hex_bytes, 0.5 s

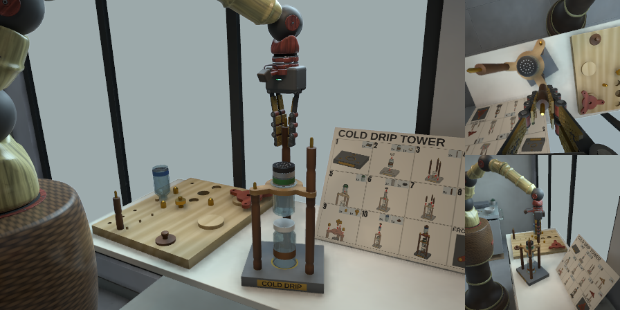R 126 259 979, 0 100 -1, -74 1 67, 20. Base. Camera 1403, -1 29 96, 100 4 0

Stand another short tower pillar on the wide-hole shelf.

80C7F58E4800800800EE6800800800
